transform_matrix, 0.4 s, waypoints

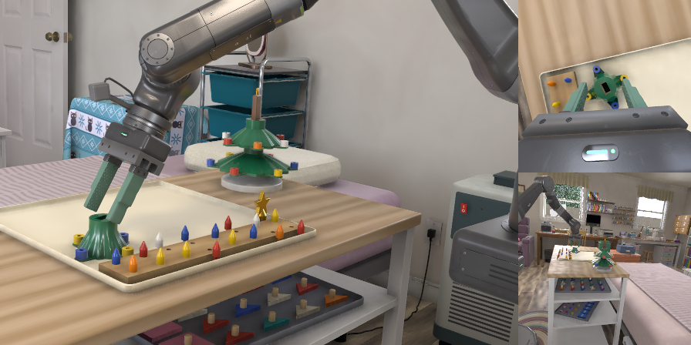R 473 558 870, 3 48 -88, 100 -7 0, 60. Base. Camera -381 1074 1158, 70 -67 -22, -68 -73 6
matrix: 0.057 0.998 0.035 0.473 0.877 -0.067 0.476 0.558 0.477 0.003 -0.879 0.870; gripper: 0.060
base: 0.000 0.000 0.000

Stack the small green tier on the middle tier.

matrix: 0.057 0.998 0.036 0.474 0.877 -0.067 0.477 0.558 0.478 0.004 -0.878 0.855; gripper: 0.036
